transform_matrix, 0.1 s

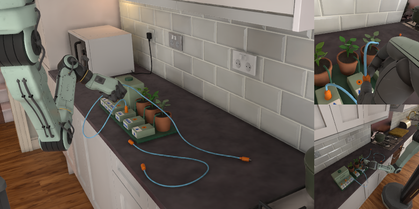R 585 258 149, 47 13 -88, 39 -92 7, 2, tips 22 41 128, 24 70 131, 8 54 75, -14 52 67. Base. Camera -292 -924 711, 64 67 -38, 71 -70 -6
matrix: 0.792 0.395 0.466 0.585 0.380 -0.916 0.131 0.258 0.478 0.073 -0.875 0.149; gripper: 0.002; thumb: 0.022 0.041 0.128; index: 0.024 0.070 0.131; middle: 0.008 0.054 0.075; ring: -0.014 0.052 0.067
base: 0.000 0.000 0.000

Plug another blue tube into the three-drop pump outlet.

matrix: 0.774 0.327 0.541 0.608 0.296 -0.944 0.147 0.309 0.559 0.046 -0.828 0.147; gripper: 0.000; thumb: 0.023 0.051 0.123; index: 0.026 0.060 0.126; middle: 0.008 0.054 0.076; ring: -0.014 0.051 0.067
